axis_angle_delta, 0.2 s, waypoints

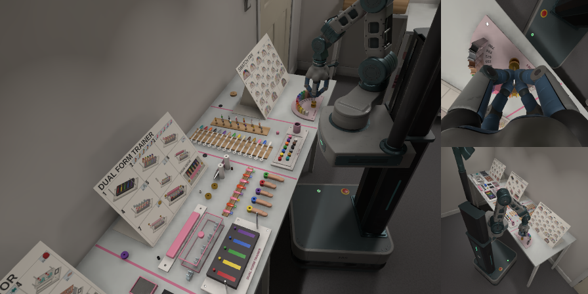R 153 -289 870, 0 0 -100, 33 95 0, 0, tips 0 -10 157, 10 0 157, 0 9 157, -10 0 157. Base. Camera 405 1003 1721, 15 -72 -68, -99 -11 -10

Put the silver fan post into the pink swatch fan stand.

position: 0.0 0.0 -0.4; rotation: -0.45 -0.79 -0.42 0.2; gripper: 0.0; thumb: 0.0 1.0 -0.6; index: -1.2 -0.1 -0.7; middle: 0.1 -1.4 -0.8; ring: 1.1 -0.2 -0.6
base: 0.0 0.0 -0.1
